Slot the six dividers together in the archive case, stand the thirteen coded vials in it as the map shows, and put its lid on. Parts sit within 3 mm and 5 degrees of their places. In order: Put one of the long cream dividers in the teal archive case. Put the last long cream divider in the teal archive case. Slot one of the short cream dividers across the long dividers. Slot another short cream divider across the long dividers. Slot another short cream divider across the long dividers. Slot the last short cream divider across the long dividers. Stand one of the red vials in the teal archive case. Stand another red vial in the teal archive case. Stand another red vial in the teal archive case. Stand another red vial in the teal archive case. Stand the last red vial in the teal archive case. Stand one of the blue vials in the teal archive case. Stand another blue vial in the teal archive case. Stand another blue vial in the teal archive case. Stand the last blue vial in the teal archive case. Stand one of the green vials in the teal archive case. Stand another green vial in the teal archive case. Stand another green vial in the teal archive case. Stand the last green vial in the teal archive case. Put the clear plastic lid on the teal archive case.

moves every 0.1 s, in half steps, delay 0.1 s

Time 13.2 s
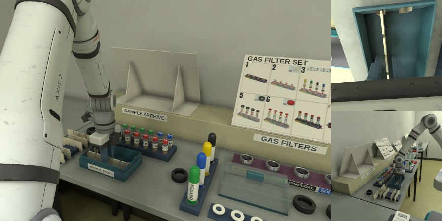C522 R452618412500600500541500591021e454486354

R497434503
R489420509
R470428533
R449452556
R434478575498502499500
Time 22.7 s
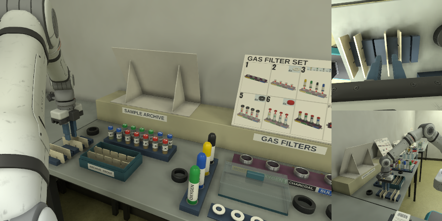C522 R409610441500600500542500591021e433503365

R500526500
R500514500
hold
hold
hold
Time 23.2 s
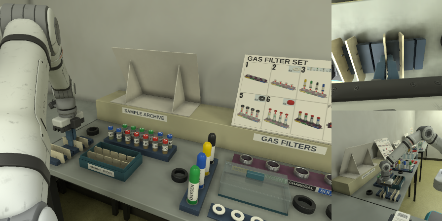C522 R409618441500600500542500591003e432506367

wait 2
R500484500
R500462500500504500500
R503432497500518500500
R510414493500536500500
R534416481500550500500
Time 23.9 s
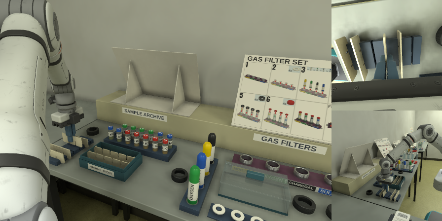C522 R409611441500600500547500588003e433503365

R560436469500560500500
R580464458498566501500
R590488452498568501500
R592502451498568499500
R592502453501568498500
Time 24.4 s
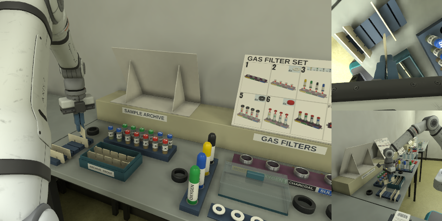C522 R425598433499600500585501553003e442489355

R590502452500570500500
R592504453500570500500
R595508450498568499500
R597510450498564499500
R590512452500556500500
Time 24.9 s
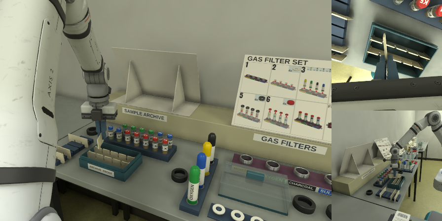C522 R448599420500600500600500494003e453481348

R580516458500546500500
R556518470499530498500
R531516484499518498500
R512512493
R505506497500504500500
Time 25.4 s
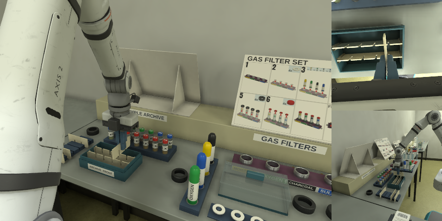C522 R465603411500600500592500460003e461479344

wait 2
R498500499
hold
R500502500
R501514502500498500500
R501526502
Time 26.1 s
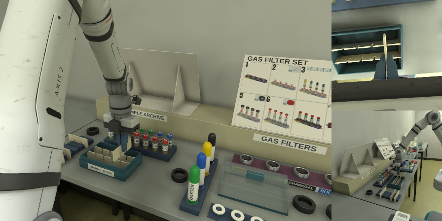C522 R466604411500600500591500458003e461479345

R502530501
R502526501
R500528500
R500530500
R500530500
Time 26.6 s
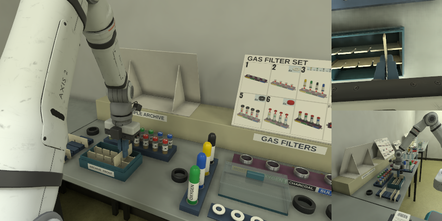C522 R466611411500600500591500459003e462483349

R501526498
R500522500
R500518500
R500514500
R500508500500500500518
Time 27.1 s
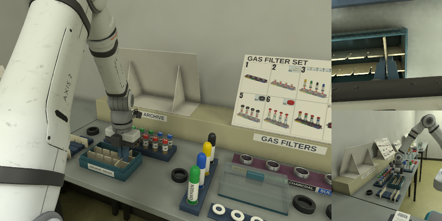C522 R466617411500600500591500459003e462486353

R500504500
hold
hold
hold
hold
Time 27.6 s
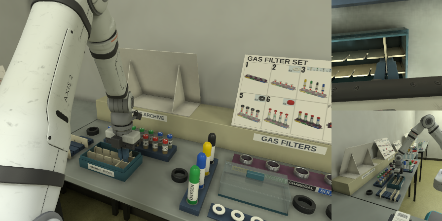C522 R467618411500600500591500459003e462486353

hold
hold
hold
hold
R498482499
R498460499500498500500
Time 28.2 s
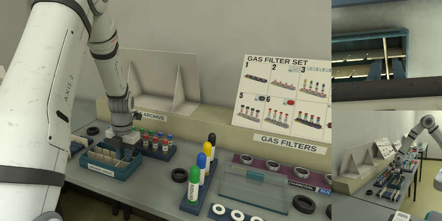C522 R467619411500600500591500459021e462486354

R498430501502484501500
R492412506500468500500
R467418520500454500500
R442440538500444500500
R421470553500436500500
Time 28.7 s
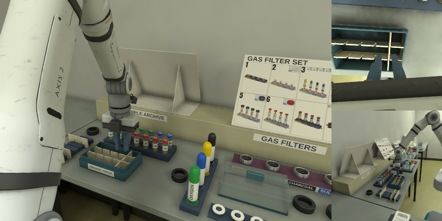C522 R464602413500600500597500478021e460479345

R411490560500430500500
R408500562500428500500
R408500562500430500500
R411500560500430500500
R408504562500430500500
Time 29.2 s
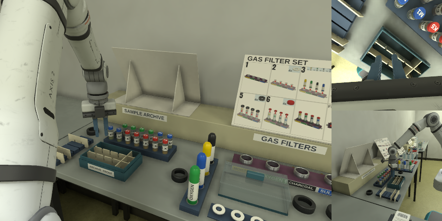C522 R442598427500600500593500537021e450485352

R406508563500432500500
R406514563502434501500
R416526558502442501500
R428536549501452502500
R452536530499468502500
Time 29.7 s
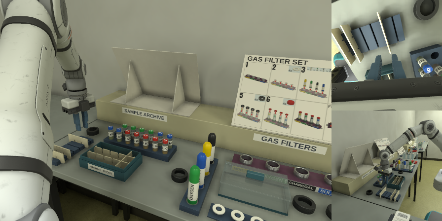C522 R419601443501600500557500582021e438499363

R477528514500482500500
R493516504
R499508502502498501500
hold
hold
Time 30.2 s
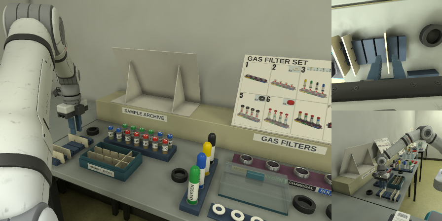C522 R412608448500600500542500591021e434506368

hold
hold
R500520500
R498542499
R498552499
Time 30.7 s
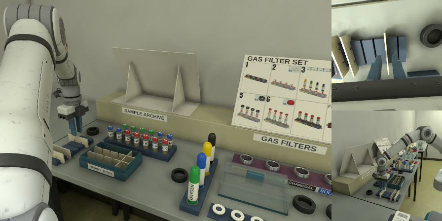C522 R412610448500600500542500591021e435506368

R500542500500500500480
R500526500
R500514500
hold
hold
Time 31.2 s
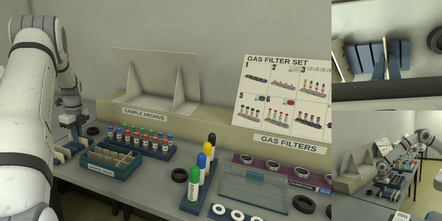C522 R412618448500600500542500591004e434511371

hold
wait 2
R501480498
R503460497500506500500
R513430491500526500500
R526418480500548500500
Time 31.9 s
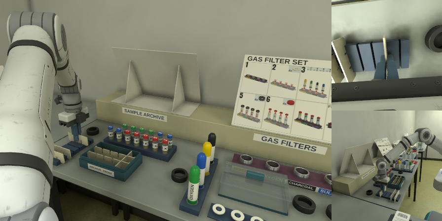C522 R412615447500600500544500590003e434509369

R549434466500564500500
R570468451498570499500
R580492445498572501500
R577498447500574500500
R573498446500574500500
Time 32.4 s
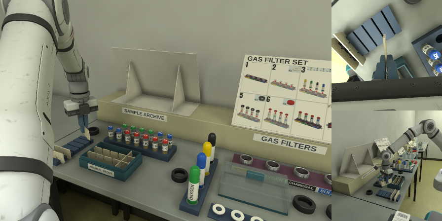C522 R425602438500600500583500555003e442494360

R573500448498574499500
R577500447498572499500
R580502445498572499500
R580502443500568500500
R578506445500562500500
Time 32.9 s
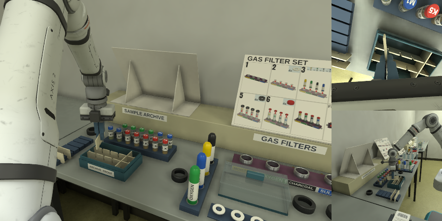C522 R445602424500600500600500493003e451485352

R562506457500544500500
R539506473498526499500
R518506488499512498500
R507504496
R501502498
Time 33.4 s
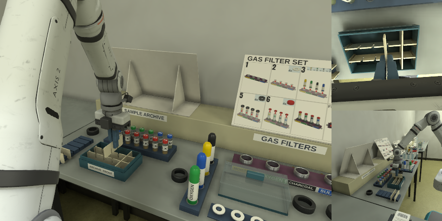C522 R458604415500600500591500459003e458481347

hold
hold
R500500500
R500502500
R500514500
R500524500
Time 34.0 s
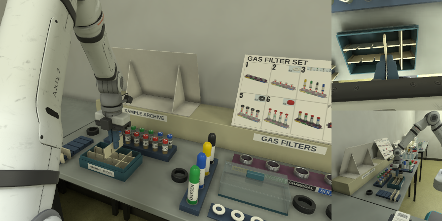C522 R458604415500600500591500459003e458481347

R500530500
R500526500
R500528500501500502500
R500530500
R500530500
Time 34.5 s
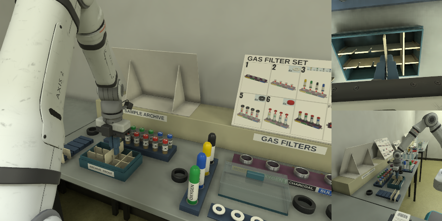C522 R458611415500600500591500459003e458484351

R500526500
R500522500
R500518500
R500512500
R500508500500500500518
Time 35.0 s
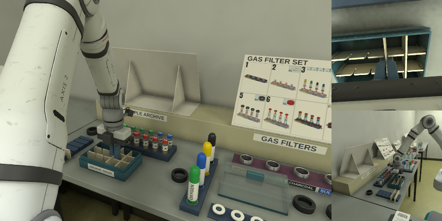C522 R458617415499600500591501459003e458487355

R500504500
hold
R500502500
hold
hold
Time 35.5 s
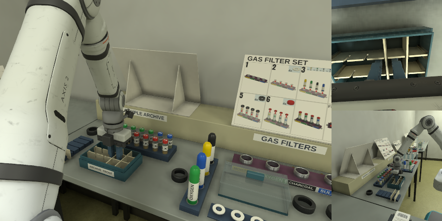C522 R458619415499600500591501459021e458488355

hold
hold
R500482500
R500462500500498500500
R498432499501484498500
R492410500501468498500
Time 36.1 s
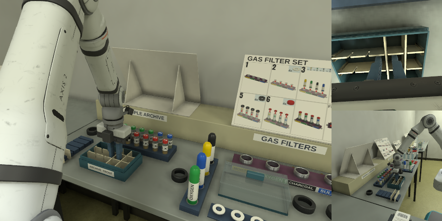C522 R458614415499600500592501460021e458486353

R474402505500454500500
R452410509500442500500
R425442516498434499500
R405476519498432499500
R398498524500432500500
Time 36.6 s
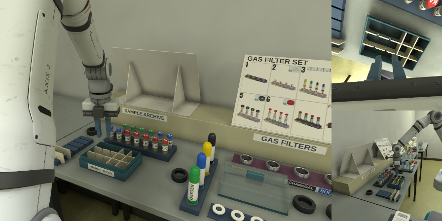C522 R447594417500600500600500507021e454478343

R398502524502430501500
R399502522500430500500
R397504521500430500500
R396516523500432500500
R397526521499434502500
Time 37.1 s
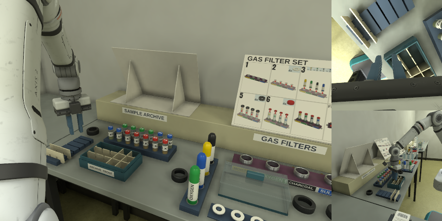C522 R420595423500600500577500564021e442483348

R412544519499442502500
R431556516502452501500
R460550508502468501500
R482534503502482501500
R498518501
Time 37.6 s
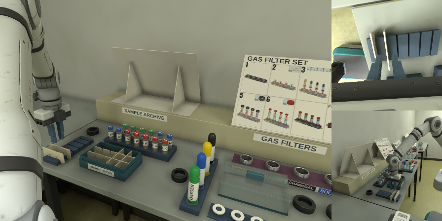C522 R403606427500600500544500590021e431493355

R502508501499498502500
hold
R500500500500500500500
hold
hold
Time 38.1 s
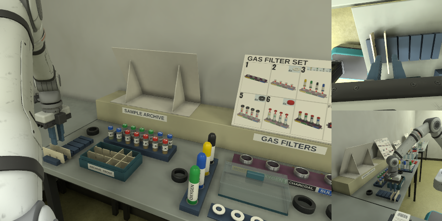C522 R403608427500600500542500591021e430494357

R502522501
R502542501
R500552500
R500542500500500500480
R501526498
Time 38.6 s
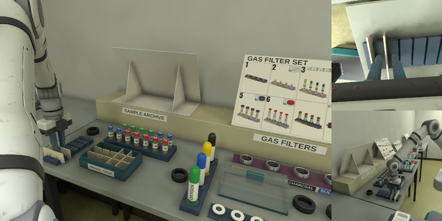C522 R403616427500600500542500591021e429497359

R500514500
hold
hold
hold
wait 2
R500482500
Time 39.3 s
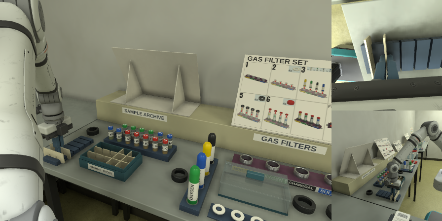C522 R403618427500600500542500591003e429499361

R502460499500506500500
R509432496500528500500
R522420496500550500500
R546440492500564500500
R568472488498570499500
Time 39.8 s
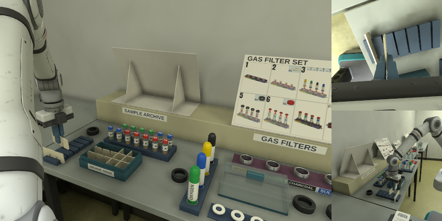C522 R405607427500600500558500581003e431493356

R579494485498572499500
R579498485500572500500
R577500484500572500500
R577500486500572500500
R578502486500572500500
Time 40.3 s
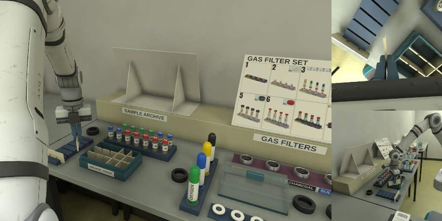C522 R423603423500600500595500531003e441486352

R580502487500572500500
R583502484498568499500
R583502486498562499500
R565502489500544500500
R542502491500526500500
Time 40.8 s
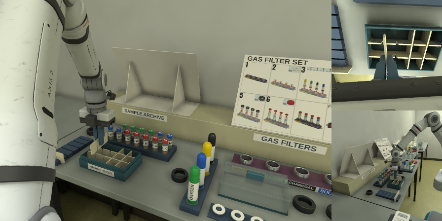C522 R446604419500600500594500467003e451483350

R520502495501512498500
R509502498
hold
R500500500500500500500
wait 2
R500512500
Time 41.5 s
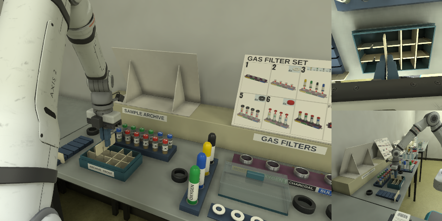C522 R450604418500600500591500459003e454483349

R500526500
R501530498
R501526498
R500526500
R500532500
